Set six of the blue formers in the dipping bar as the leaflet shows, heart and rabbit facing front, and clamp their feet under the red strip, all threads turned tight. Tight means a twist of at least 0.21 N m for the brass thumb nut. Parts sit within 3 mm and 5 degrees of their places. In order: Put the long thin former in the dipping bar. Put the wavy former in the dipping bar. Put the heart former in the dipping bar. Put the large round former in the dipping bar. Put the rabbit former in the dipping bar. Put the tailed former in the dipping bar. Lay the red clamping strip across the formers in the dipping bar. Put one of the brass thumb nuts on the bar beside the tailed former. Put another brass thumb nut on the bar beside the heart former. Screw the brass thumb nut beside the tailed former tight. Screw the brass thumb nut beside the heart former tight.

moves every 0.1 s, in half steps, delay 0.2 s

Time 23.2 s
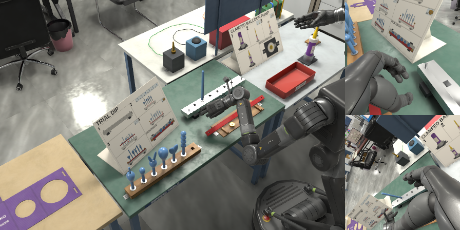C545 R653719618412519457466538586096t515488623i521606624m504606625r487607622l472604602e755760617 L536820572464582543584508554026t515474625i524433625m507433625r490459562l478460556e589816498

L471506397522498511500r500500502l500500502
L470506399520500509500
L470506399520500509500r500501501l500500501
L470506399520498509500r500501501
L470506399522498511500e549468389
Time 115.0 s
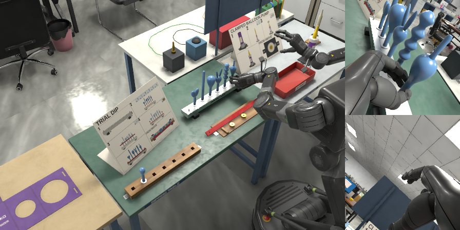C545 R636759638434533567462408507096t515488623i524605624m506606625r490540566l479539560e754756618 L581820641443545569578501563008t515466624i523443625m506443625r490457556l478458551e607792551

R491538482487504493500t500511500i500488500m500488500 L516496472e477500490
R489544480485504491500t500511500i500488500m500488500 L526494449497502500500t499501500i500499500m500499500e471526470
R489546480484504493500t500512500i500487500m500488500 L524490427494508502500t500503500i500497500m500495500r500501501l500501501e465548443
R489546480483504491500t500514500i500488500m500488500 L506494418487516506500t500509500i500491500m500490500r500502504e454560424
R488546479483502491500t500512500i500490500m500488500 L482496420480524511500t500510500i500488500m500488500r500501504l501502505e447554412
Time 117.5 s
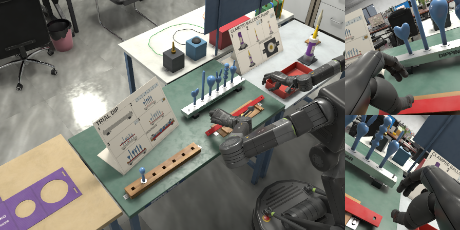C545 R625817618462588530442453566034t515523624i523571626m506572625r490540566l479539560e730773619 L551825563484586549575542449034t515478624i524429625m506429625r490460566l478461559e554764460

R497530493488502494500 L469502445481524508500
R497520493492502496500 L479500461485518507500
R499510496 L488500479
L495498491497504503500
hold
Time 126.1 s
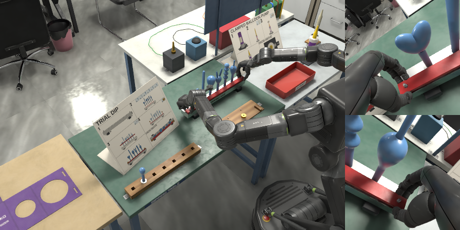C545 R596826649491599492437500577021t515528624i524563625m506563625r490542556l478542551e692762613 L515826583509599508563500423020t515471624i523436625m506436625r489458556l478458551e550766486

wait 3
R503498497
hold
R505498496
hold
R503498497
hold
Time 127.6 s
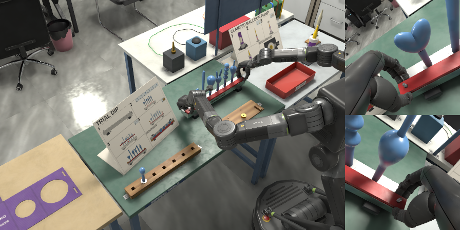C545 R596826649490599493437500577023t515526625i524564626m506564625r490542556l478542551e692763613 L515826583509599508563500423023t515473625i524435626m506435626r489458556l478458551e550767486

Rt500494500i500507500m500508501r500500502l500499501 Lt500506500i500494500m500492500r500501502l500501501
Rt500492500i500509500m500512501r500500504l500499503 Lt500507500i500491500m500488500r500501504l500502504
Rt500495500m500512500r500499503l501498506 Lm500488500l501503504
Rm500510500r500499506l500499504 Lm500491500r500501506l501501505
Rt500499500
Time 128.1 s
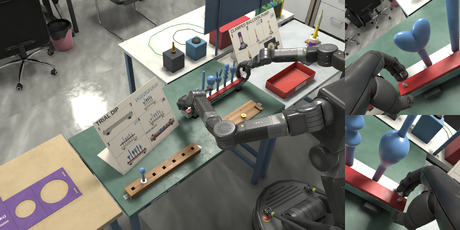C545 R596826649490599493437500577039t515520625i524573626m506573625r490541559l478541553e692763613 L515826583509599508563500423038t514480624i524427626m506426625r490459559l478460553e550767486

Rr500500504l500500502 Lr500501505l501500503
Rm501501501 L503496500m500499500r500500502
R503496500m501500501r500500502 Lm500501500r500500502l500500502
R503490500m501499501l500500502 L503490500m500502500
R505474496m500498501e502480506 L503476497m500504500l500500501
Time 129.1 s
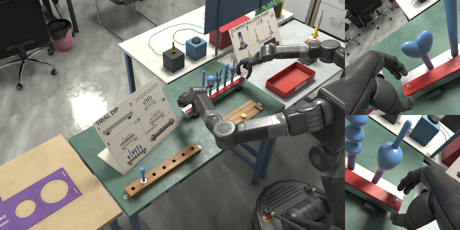C545 R597819647491599492436500576043t515518624i524575626m506576626r490540566l479539560e694759615 L516819582509599508563500423042t514481624i524425626m506424625r490460566l478461559e550765484

R525502403497474500500e537498511 L585496455499510498500
R503510398498474501500 L587504461499516498500
R483516396500476500500 L590514469499524498500
R476520399499478498500 L588518476500528500500
R474518403499480498500 L589518480500532500500
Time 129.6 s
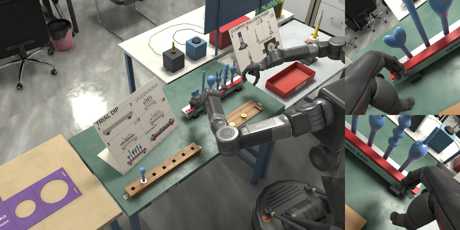C545 R603817627492599491422499563042t515518624i524575626m506576626r490540566l479539560e705757619 L533817573510599507558500419042t515481624i524425626m506424625r490460566l478461559e550760473

R475518402500480500500e466512486 L592518480500532500500
R475516402500480500500e462512484 L592518480500530500500
R476516399498478501500e461512483 L592518480499530498500
R474516400498478501500 L589520480499530498500
R476516406500480500500 L582518481500530500500
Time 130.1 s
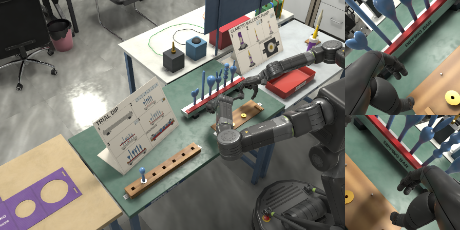C545 R596822603495599490413500549042t515518624i524575626m506576626r490540566l479539560e698760616 L555822568511599505536500407042t515481624i524425626m506424625r490460566l478461559e551759467

R480514424500484500500 L569514483500524500500
R485510443500488500500 L551508487500518500500
R495504468 L531504493
R500500487
hold
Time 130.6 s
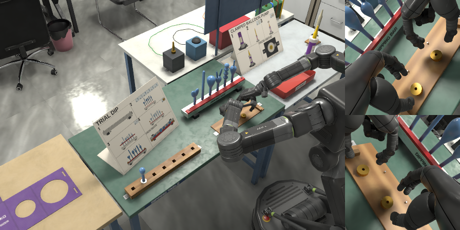C545 R591826584496599489407501536042t515518624i524575626m506576626r490540566l479539560e689764612 L571826565512599502516500401042t515481624i524425626m506424625r490460566l478461559e552760465

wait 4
R500496500
hold
hold
hold
R500516497 L503516500
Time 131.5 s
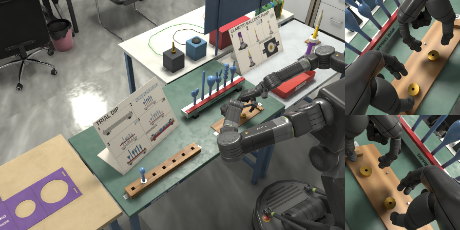C545 R591826583496599489407500536042t515518624i524575626m506576626r490540566l479539560e688764611 L571826565512599502516500401042t515481624i524425626m506424625r490460566l478461559e552760465

R496532495 L504532499502500499500
R497540493e491522489 L506540501
R498534494501500502500e492516491 L506532501
R499530496 L506528501
R500524497 L507524499
R503516497 L504516499
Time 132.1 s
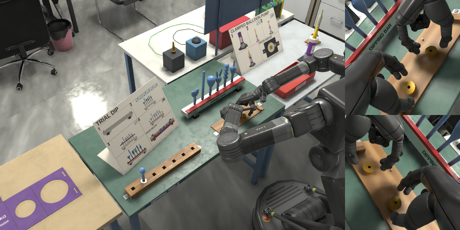C545 R590833582496599489407500536042t515518624i524575626m506576626r490540566l479539560e687768609 L572833565513599502516500401042t515481624i524425626m506424625r490460566l478461559e552763466

hold
hold
Rt500503500i500496500m500496500 Lt500497500i500503500m500502501
Rt500505500i500494500m500494500 Lt500495500i500506500m500504501
Rt500505500i500494500m500494500 Lm500505500
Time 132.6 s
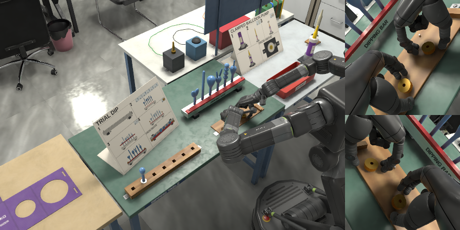C545 R590836582495599489407500536042t515518624i524575626m506576626r490540566l479539560e687770608 L572836565512599502516500401042t515481624i524425626m506424625r490460566l478461559e552764467

Rt500505500i500494500m500494500 Lt500495500i500506500m500506500
Rt500505500i500494500m500494500 Lt500496500i500506500m500506500
Rt500505500i500494500m500494500 Lt500496500i500506500m500505500
Rt500505500i500494500m500494500 Lt500495500i500506500m500506500
Rt500500499i500499500m500494500 L503498500t500495500i500502500m500506500
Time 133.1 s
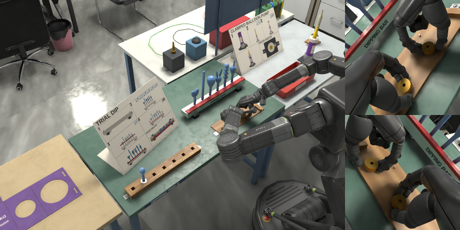C545 R590836582495599489407500536027t515525625i524566626m506567626r490540566l479539560e687770608 L572836565512599502516500401028t515475625i524433626m506431626r490460566l478461559e552764467

Rt500504499i499497499m500498499 Lt500499499i500502499m500501499
Rt501509498i499495498m500498498r500500499l500500499 Lt501494498i499504498m500502498
Rt501513497i499494498m500497498r500500497l500500497 Lt501489497i499506498m500504498r500500497l501500498
R502498499t501511498i499495499l501500497 Lt501486497i499507499m500505498
Rr500500497 Lt501487497m500505498r500500497l501499497
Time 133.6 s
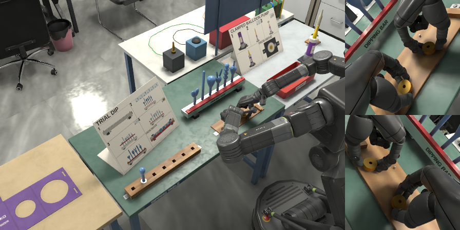C545 R590836582496599489407500536022t515526625i524563626m506563626r490540566l479539560e687770608 L572836565512599502516500401023t515474624i524437625m506435625r490460566l478461559e552764467

Rr500500497l501501497 Li499507498r500500497
Ri499494498 Lm500506498l501500498
Rr500500497l500500498 Lr500500497l500500498
Rm500496498r500500497l500500498
Rt502511497l500500498 Lt502488497r500499497l500500498
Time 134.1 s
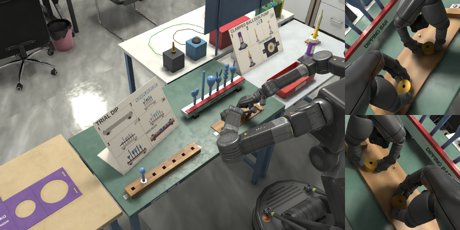C545 R590836582496599489407500536021t514527625i524563626m506563625r491540561l479540555e687770608 L572836565512599502516500401021t514472624i524437626m507435625r490460562l479460556e552764467

Rr499501498l500501498
Lr500499497l500499498
R503488500r500501499l500501499 L500484500
R503470500i499493498m500495498r500501499l500501499 L500464500
R504454512498502501500t502511497 L490450503500494500500r500499499l500499499
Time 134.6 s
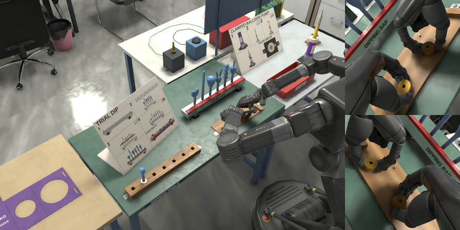C545 R590836582496599489407500536021t515527624i524563626m506563625r490541557l479540552e687770608 L572836565512599502516500401021t514472624i524437625m507435625r490459557l478460552e552764467

R511452530500508500500t502512497r500501499l500501499 L475454504500486500500
R517458556500514500500r500501499 L452462508500474500500
R521468578500520500500e528476522 L435472511500466500500
R525474592500524500500r499501499e532478521 L424476514500462500500e497490505
R526478597500526500500e533480519 L423478516500460500500e496492508
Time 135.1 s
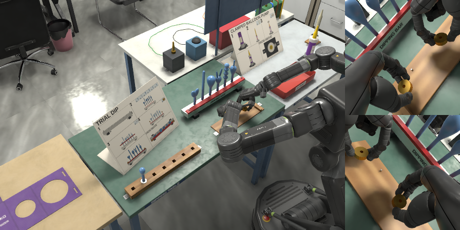C545 R592827589495599489409500541021t515527624i524563626m506563625r490542556l478542551e689766611 L566827566512599504527500404021t515472624i524437625m507435625r490458556l478458551e552761466

R528476598500526500500e531484516 L423478516498460501500
R529478597500526500500e527488514 L424478514498460501500
R529476597500526500500e526484513 L423476513500460500500
R528476598500526500500e522484511 L423476513500460500500
R523476596501526502500e515484509 L423478516500460503500
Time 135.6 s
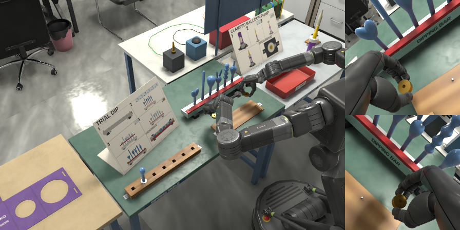C545 R597823613493599490420500560021t515527624i524563626m506563625r490543556l478542551e697761616 L546823570511599507557499418021t515472624i524437625m507435625r490458556l478458551e551760468

R522478598500528500500 L425480519500460503500
R514482588500524500500 L429482521500464500500
R503486577500518500500 L438486524500470500500
R490494562501510502500 L447492530500478500500
R483498552 L453494535
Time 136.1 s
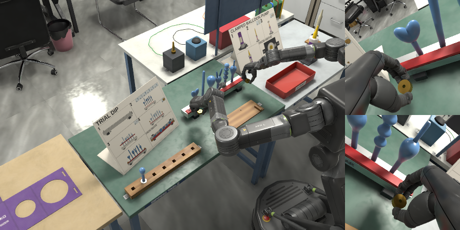C545 R601818636491599491434500575021t515527624i524563626m506563625r490543556l478542551e701758618 L528818574509599510580499440021t515472624i524437625m507435625r490458556l478458551e550762474

R479500545 L459498535
R480500539 L465498536500500503500
R483500527 L477500529
hold
R500496503 L500496503
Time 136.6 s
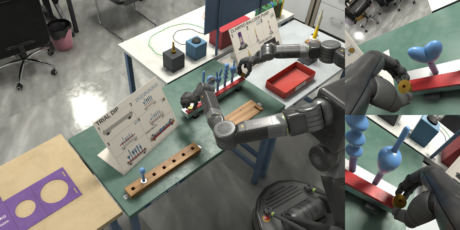C545 R596818648490599492436500577021t515527624i524563626m506563625r490543556l478542551e695759615 L517818582508599510584499446021t515472624i524437625m507435625r490458556l478458551e550766485

hold
hold
L503498500
R503500497
R503502497 L503500500t503488497m499505498r500499499
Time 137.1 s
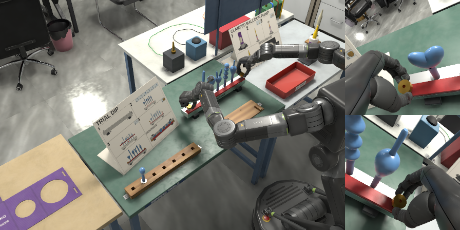C545 R595818649490599492436500577021t515527624i524563626m506563625r490543556l478542551e693759614 L516818583507599510584500446021t515472624i524437625m507435625r490458556l478458551e550766487

L502500499
R504500499 L502502499
R504504499 L503502500
R504506499 L504504499
R502508499 L504506499
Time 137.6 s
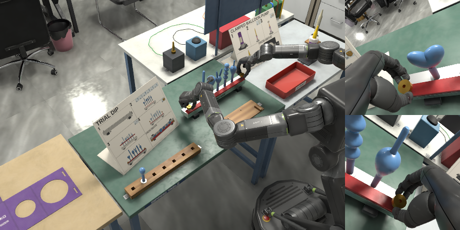C545 R595819648490599492436499577021t515527624i524563626m506563625r490543556l478542551e693760614 L515819583507599510584500446021t516472624i524437626m506436625r490457556l478458551e550767487

R502508499 L502508499
R503508497 L502508499
R504506499 L502506499
hold
L504498499t500488497
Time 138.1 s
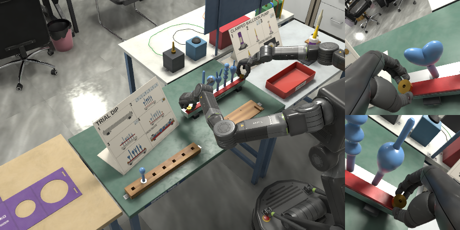C545 R595822648490599492436500577021t515527624i524563626m506563625r490543556l478542551e692761614 L515822584507599510584500446021t516472624i524437626m506436625r490457556l478458551e551768488

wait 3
Rt501509498i499494498m500496499 Lt501491498i499505499m500503499
Rt500503500i500498500m500499500 Lt500497500i500502500m500501500
Rt500499500i500501500m500501500 Lt500501500i500499500m500499500
Rt500499500i500501500m500501500 Lt500501500m500499500
Rt500498500i500502500m500502500 Lt500502500i500498500m500498500
Rt500498500i500502500m500502500 Lt500503500i500498500m500498500
Rt500496500i500504500m500504500 Lt500504500i500497500m500497500
Rt500498500i499505500r500499502l500499501 L502496499t500502500i500496500r500501502l500501501
Ri499503500r500499504l500498504 Lr500501504l501502503
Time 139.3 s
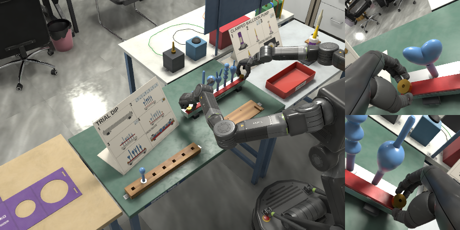C545 R596822648490599492436500577026t515525624i524566626m506566626r490543556l478542551e693761614 L516822584507599510584500446026t515475625i524434626m506433625r490457556l478458551e551768488

Rt500501500m500501500r500498507l501497504 Li499498500r500502507l501502506
R500498497l501499505 L500496497498500501500l500500504
R492496493495502504500r500500502 L497494490491500508500r500500502l500500502
R485496484492502509500i500499499r500500502l500500503e492500496 L494494479483500514500r500500502l500500502
R493496469492500509500r500500502 L506494469481500515500
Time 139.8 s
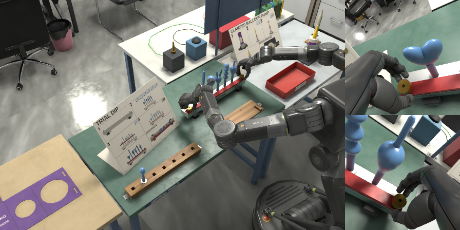C545 R595822648490599492436500577032t515524624i523570626m506569626r490540562l478539555e692762614 L515822583507599510584500446032t515477625i524430626m506431625r490459562l478460556e551768488

R507496461497500505500r500499503l500500502 L519496467484500513500r500500502
R518496481r500500502 L522496485498500501500r500500502l501500501e497490487
R519498505l501500501 L516498507512500490500i500505499
R528498522m500492498 L517498525526500482500i500510498l500500501
R538498528m499491497 L525498531531500478500i500511498
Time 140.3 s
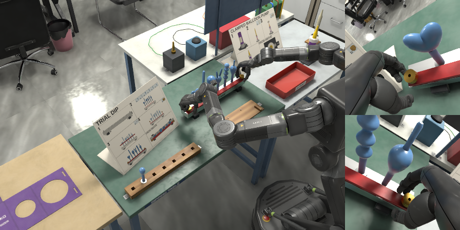C545 R594822643485598488437500578034t515524624i523569625m507576627r490540565l478539559e695761615 L516822578498600499584501446035t515477625i524422627m506430625r490459565l478460558e550766486

R544500523m499490497 L535496528532502479500i500511498
R542500520m499489497 L533496525528502480500i499511498m501501500
R512500534m499493498 L502498532518502488500i499508498m501506499
R476500550i499490499m500501500 L463500537i499500500m501511498
R461498531m500504501 L456498522494500505500i500496501m500508498
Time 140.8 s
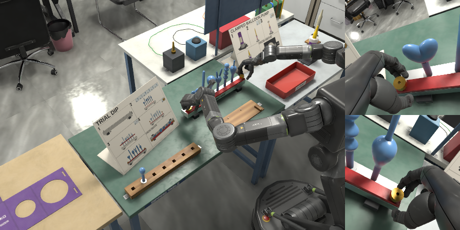C545 R600822648485598488437500578034t515524624i525577626m506567624r490540566l479539559e700762617 L520822584513597521584501446034t515477625i524433625m506422627r490459566l478460559e550767483

R469500497i500499500e461494483 L472500494483500511500i501495502m500501500
R476498473i500502500m500502501 L486496473474500518500i501497501m500498500
R472496468 L485494466468500523500
R463498470t507501500 L478494469469500522500t495497499
R463498473t510503500 L476496473474500518500t493494499
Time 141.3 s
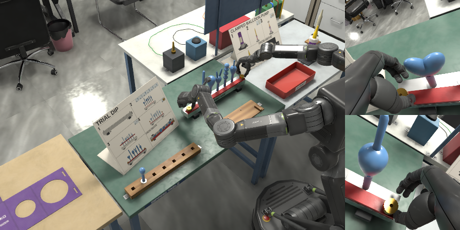C545 R595822653486598488437500578031t509523624i524569625m506569625r490540566l479539559e692761613 L514822587510598515584500446032t520478625i524431626m506431625r490459566l478460559e551768489

R490498459t512509500 L507498467483500511500t494492498
R527498450t508510499 L544500462494500505500t497494499
R545498467t500503500 L552498479506500495500t501499500
R540494502t497499500 L533492507517500489500t502501501
R533498525 L521496529526500482500
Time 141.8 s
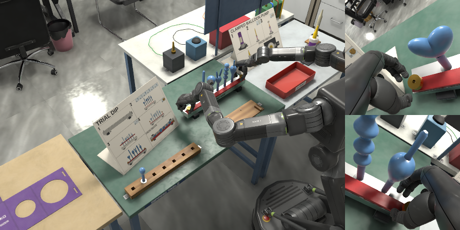C545 R591822644486598488437500578030t518525624i524570625m506569625r490540566l479539559e691762613 L513822578498600497584500446029t513475624i524431625m506430625r490459566l478460559e550766488

R540500534m499494498e522494511 L526496538534502478500t501501500i500506499
R547500527m499491497 L536496532534502478500i500509498
R542498520t499500500m499491497 L532496523529502482500i500509498
R509498534i498493499 L499498531518502488500i500506499m500507499e501504514
R475498548i498490499m500501501 L460498537506502495500i500500501m500511498
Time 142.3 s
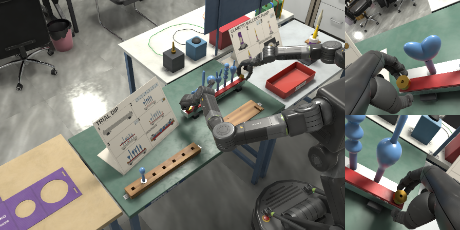C545 R598822647485598488437500577035t516524624i525576626m506571625r490540566l479539559e699761617 L518822583510598517585500447035t515476624i524428626m506424626r490459566l478460559e551767484

R461498531 L453496522494500505500i500498501m500508498
R469502499i500499500m500502501 L472500494483500511500i500497501m500501500
R474498474i501502500 L487498472474500518500i500498500m500498500
R471496467 L485494466468500523500
R463496470t506501500 L478496469468500523500t494499500
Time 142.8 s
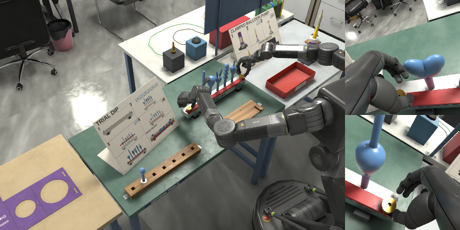C545 R596822654486598488437501578031t513523624i523568625m506569625r490540566l479539559e692762613 L514822588513597519584500446030t517477624i524431625m506433625r490459566l478460559e551768489

R463498473t510504500 L476496473474498518500t492496499
R492498461t512509500 L505500465483498511500t493493499
R527500450t508511499e551490528 L541500462495500504500t497494499
R546498468t500502500 L551496480507502497500t501499500
R540494502t497499500 L533492507517500489500t502501500
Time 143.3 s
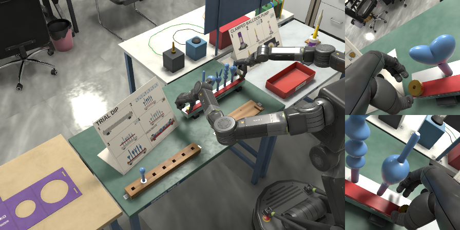C545 R589822647486598488437500578033t516522624i524570625m506570625r490540566l479539559e687762611 L511822580498600497584500446032t513477624i524430625m506430625r490459566l478460559e550766491

R533496525 L523494528526500482500
R540500534m499494498 L526496536532502477500t501501500i501506499
R546500525m499491497 L535494531534502478500i501509499
R541500519i499498500m499491497 L533496525529502482500i500510498m500502500
R509500534i498493499m500496499 L501498533518502488500i500507499
